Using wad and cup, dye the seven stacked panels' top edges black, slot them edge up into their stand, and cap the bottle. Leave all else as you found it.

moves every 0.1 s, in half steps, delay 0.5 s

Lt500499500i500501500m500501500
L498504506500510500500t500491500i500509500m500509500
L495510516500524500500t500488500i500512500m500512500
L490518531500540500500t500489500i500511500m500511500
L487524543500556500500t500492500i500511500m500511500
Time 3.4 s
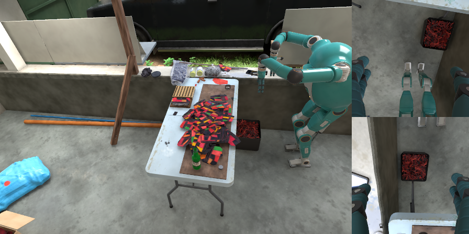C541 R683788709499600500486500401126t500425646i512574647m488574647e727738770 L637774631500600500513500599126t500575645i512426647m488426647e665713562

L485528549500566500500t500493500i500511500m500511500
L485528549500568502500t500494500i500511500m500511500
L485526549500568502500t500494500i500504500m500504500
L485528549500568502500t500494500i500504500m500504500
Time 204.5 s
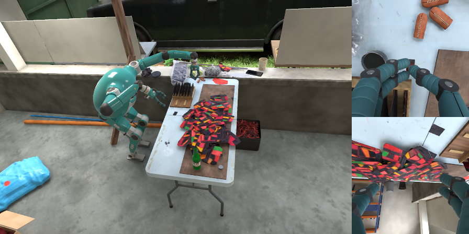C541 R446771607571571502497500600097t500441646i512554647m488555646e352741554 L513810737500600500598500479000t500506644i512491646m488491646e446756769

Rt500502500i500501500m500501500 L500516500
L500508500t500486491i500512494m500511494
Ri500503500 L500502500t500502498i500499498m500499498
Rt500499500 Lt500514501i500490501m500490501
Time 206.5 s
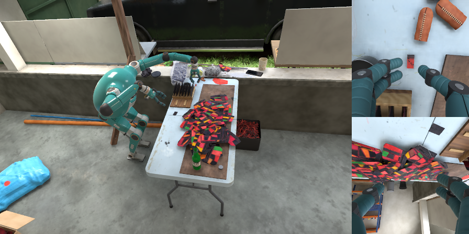C541 R446771607571571502497500600085t500448646i512550647m488550647e352741554 L513814737500600500598500479025t500521646i512479646m488479646e446757770

L430482502498468500500i500498500m500498500
L460492500500482502500
L486498499
hold
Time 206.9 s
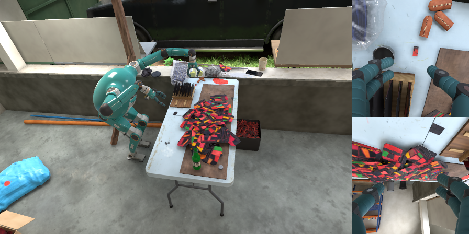C541 R446771607571571502497500600085t500448646i512550647m488550647e352741554 L504798738500600501600500493062t500541646i512461647m488461647e440749780

hold
L500526498
L500556498
L502588498
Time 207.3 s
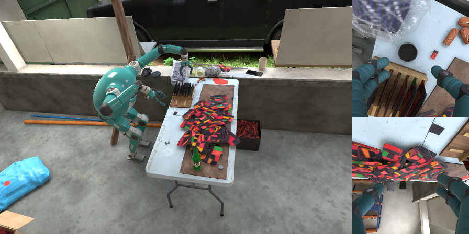C541 R446771607571571502497500600085t500448646i512550647m488550647e352741554 L492795738501600501599499512067t500543646i512459647m488458647e435747787

L502606498
L500596496
L500570498
L500546500
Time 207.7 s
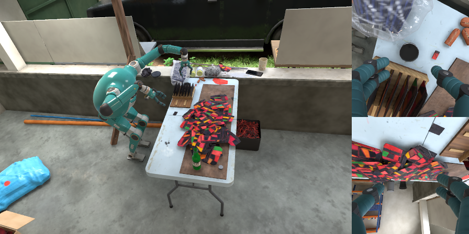C541 R446771607571571502497500600085t500448646i512550647m488550647e352741554 L491797738500600500599500512067t500543646i512458647m488458647e436748787

L500530502t500496500i500504500m500504500
L500514500t500488500i500512500m500512500
L500504500t500488500i500512500m500512500
Lt500499500i500501500m500501500
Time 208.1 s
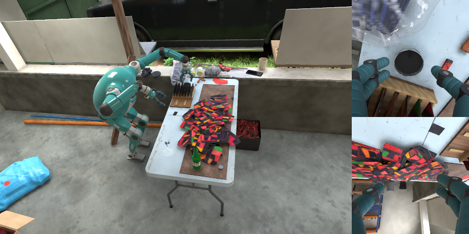C541 R446771607571571502497500600085t500448646i512550647m488550647e352741554 L492819737500600500599500512068t500543646i512458647m488458647e437757788

Lt500496499i500502500m500503500
L500500500t500493498i500504499m500505499
Lt500490498i500507499m500508499
Li500507499m500508499
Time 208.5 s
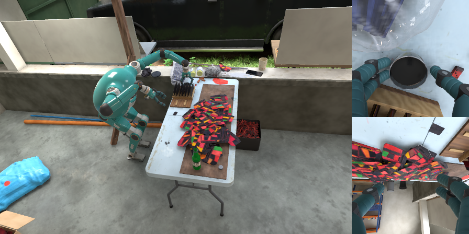C541 R446771607571571502497500600085t500448646i512550647m488550647e352741554 L492824738500600500599500512059t500539646i512462647m488462647e437758788

Lt500491499i500507499
Lm500508499
L500498500
L500486500t500491498
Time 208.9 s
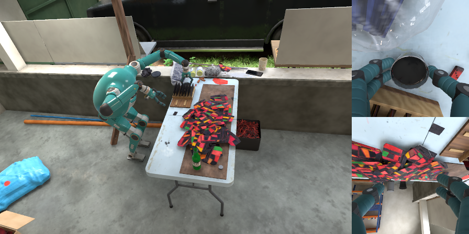C541 R446771607571571502497500600085t500448646i512550647m488550647e352741554 L492824738500600500599500512050t500534645i512467647m488466647e437758788

L500470500
L500454500e494474500
L500442502e496470498
L502436508500498500500
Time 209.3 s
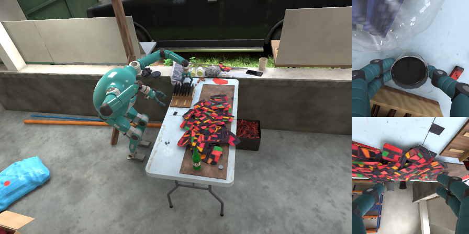C541 R446771607571571502497500600085t500448646i512550647m488550647e352741554 L492824738500600500599500512048t500533645i512468647m488467647e437758788

L507438516
L514442533500492500500
L521442549500486500500
L526444559500484502500
